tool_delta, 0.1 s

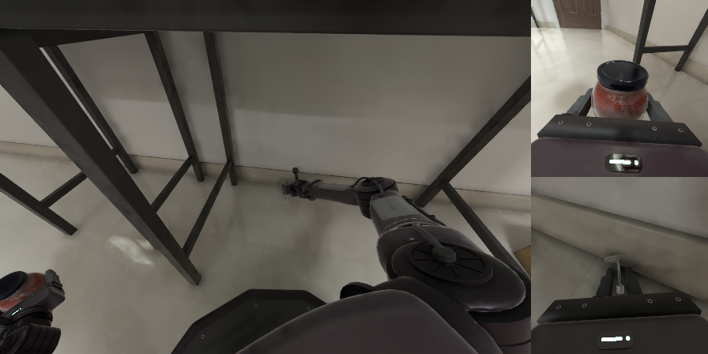R 118 718 691, -28 64 71, 93 0 36, 22. L -630 541 136, -80 28 54, 56 0 83, 87. Base. Head -29 43. Camera 737, 0 68 73, 100 0 0

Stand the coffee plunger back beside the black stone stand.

R500500500500500500478 L501500500500500500490 B500500500
